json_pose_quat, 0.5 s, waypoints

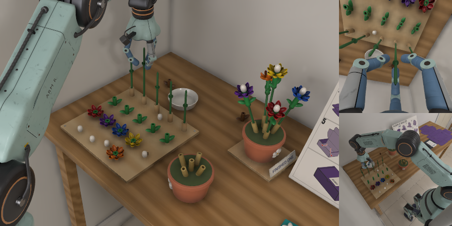R 562 269 946, 0 0 -100, 26 96 0, 28, tips 0 -22 147, 19 11 147, -19 11 147. Base. Camera -164 -546 1658, 55 54 -64, 71 -71 2
{"arm": {"position": [0.562, 0.269, 0.946], "rotation": [0.001, 0.133, 0.991, 0.002], "gripper": 0.028, "thumb": [0.000, -0.022, 0.147], "index": [0.019, 0.011, 0.147], "middle": [-0.019, 0.011, 0.147]}, "base": [0.000, 0.000, 0.000]}

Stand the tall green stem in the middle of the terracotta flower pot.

{"arm": {"position": [0.562, 0.269, 0.919], "rotation": [0.002, 0.133, 0.991, 0.002], "thumb": [0.000, -0.022, 0.146]}}
